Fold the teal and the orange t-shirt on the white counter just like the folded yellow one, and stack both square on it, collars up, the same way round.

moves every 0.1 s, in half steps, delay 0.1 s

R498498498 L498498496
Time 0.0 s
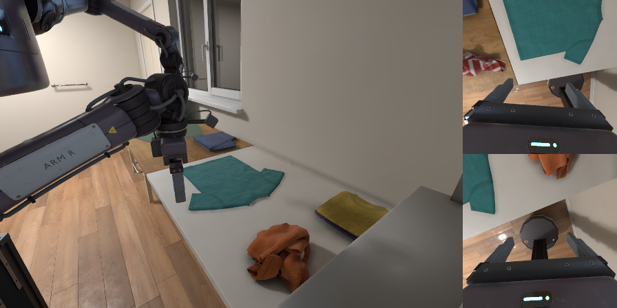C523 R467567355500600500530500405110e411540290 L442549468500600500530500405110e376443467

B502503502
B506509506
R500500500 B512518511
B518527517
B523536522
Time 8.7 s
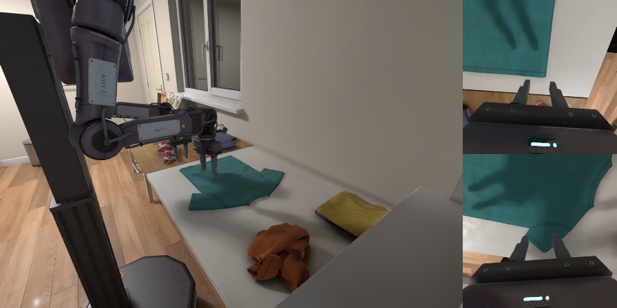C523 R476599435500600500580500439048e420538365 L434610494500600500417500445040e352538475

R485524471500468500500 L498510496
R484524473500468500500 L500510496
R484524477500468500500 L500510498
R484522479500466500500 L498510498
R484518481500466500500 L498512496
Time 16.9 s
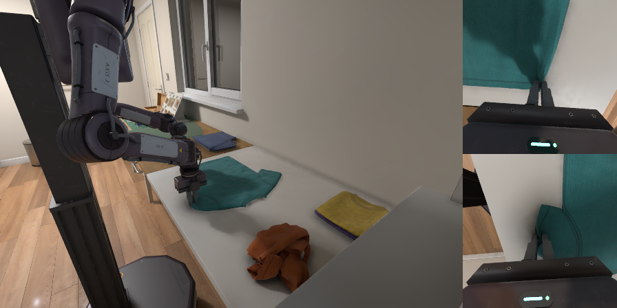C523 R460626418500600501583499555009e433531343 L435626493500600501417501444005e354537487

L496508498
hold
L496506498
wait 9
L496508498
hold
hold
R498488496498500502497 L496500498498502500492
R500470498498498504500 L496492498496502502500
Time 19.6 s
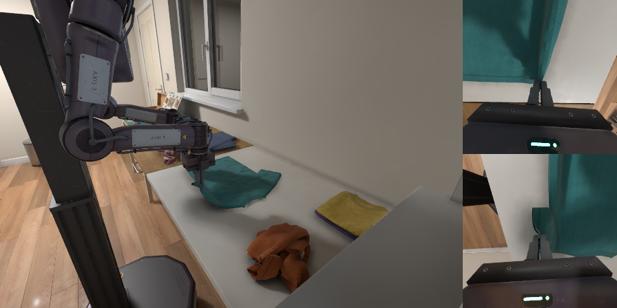C523 R469607424495600498583505556003e417537361 L437619495493600496417492445004e360540479

R532476521496500502500 L511488507497500506500
R534478523496500504500 L511490507495500509500
R534482523496500504500 L511492507495500509500
R534486525496500504500 L513492507495500509500
R534488525496500504500 L511494507495500509500
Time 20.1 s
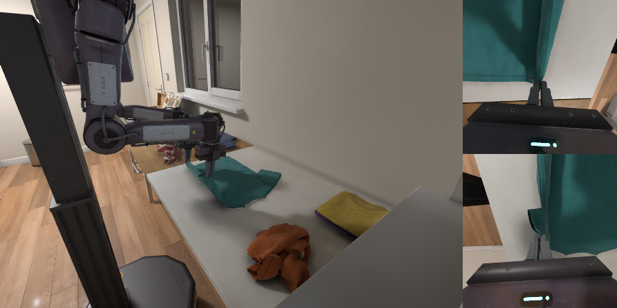C523 R478600430492599495583510555003e418539379 L440616497487599491418484445004e370540475

R536492525496500504500 L511494507495500509500
R538496525496500504500 L511496507495500507500
R538498525496500504500 L511498507495502507500
R536502525498500504500 L511498507495500509500
R534506525498500504500 L513498507495500509500
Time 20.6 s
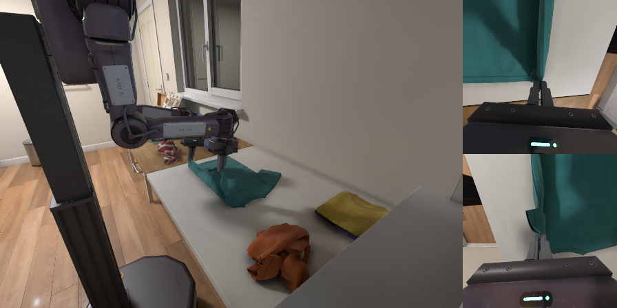C523 R489599437487599491582516555003e429540390 L444615499479597486419475447004e379540475

R534510523496500504500 L511502507495500509500
R534512521 L509504507497500506500
R532516521498500502500 L509504505497500506500
R530520521498500504500 L509504505497500506500
R528522520498500504500 L509506505495500507500
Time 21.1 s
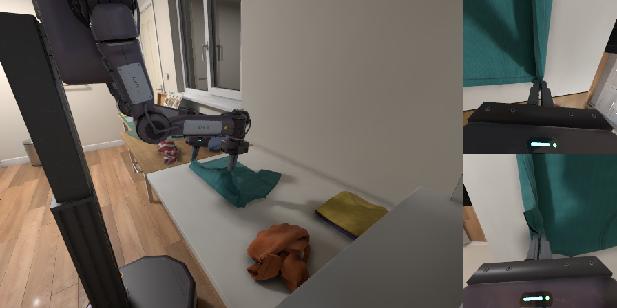C523 R499602444483598488581521555003e442538395 L447616501472594482421466448004e388538479

R526524518498500502500 L507508505497500506500
R524528516498500502500 L507508505496500504500
R519530514498500502500 L506510503496500504500
R517530513498500502500 L504512504
R515532511 L502512502498500502500
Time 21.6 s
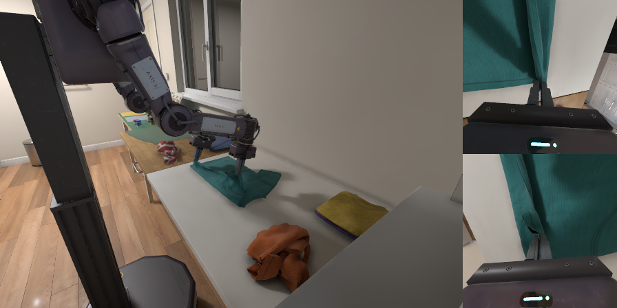C523 R506610449479597486580525554003e456534399 L450618503467592478424460449004e394535484

R511534507 L502512502498500502500
R508536503500500500500 L502512502498500502500
R504538504500500502500 L500514500
R502534502 L500512500
R500520500 L498506500
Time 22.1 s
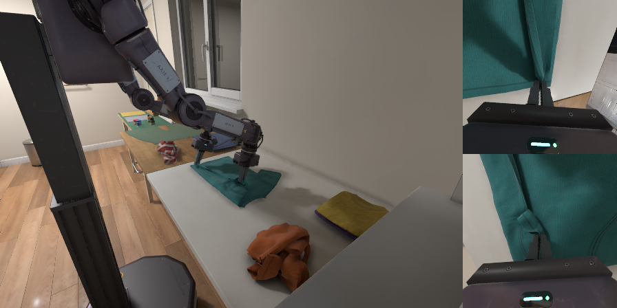C523 R510621451478596485580527554003e466528403 L451623504465591476424458450004e398533488

hold
hold
hold
hold
L498500498
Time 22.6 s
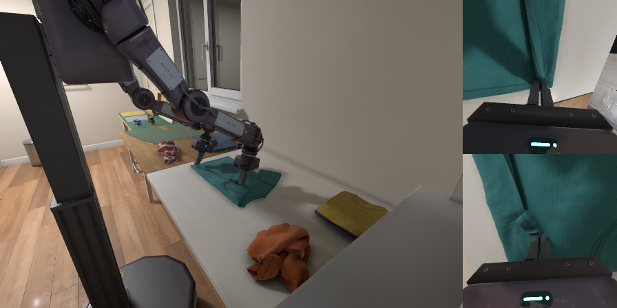C523 R510623451478596485580526554003e468527404 L451624504465591477424458450004e398533489

R496496496
hold
hold
hold
hold
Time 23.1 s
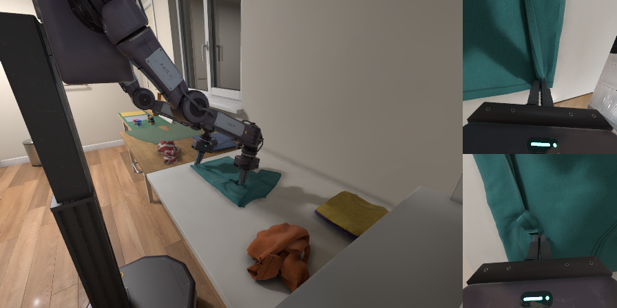C523 R510623451478596486580527554003e467527403 L451624504465591477424458450004e398533489

R493494495 L498498498500500502500
R491490493 L498496498
R489490491500500498500
R489494491
R487502491
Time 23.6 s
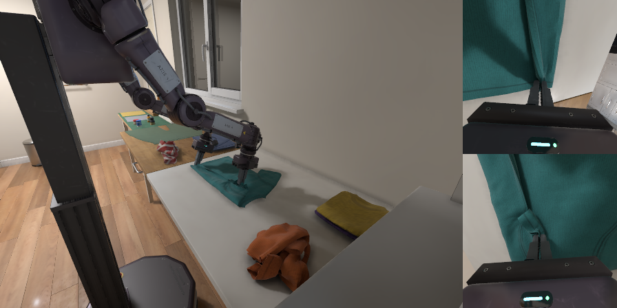C523 R508622450479597486580526554003e465529401 L451624504464590477425457450004e399532489

R489504493
R493502495
hold
hold
hold
R511496509505502491537 L511494509505500491536
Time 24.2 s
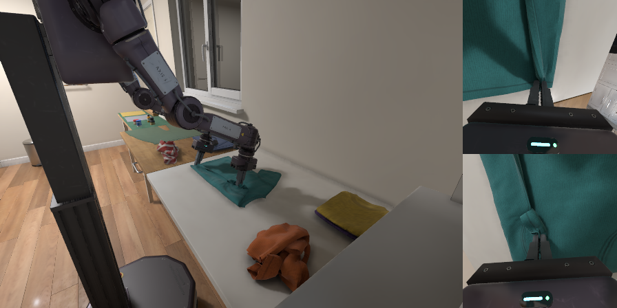C523 R507623449479597485580526554003e463531400 L451624504464590477425457450004e399532489

R524496520511502485500 L524492518510500481500
R530496523513500483500 L530494521512500479500
R532496523511500485500 L530498519512500481500
R534498521509500485500 L532498521514500481500
R532500521509500485500 L532500521514500479500
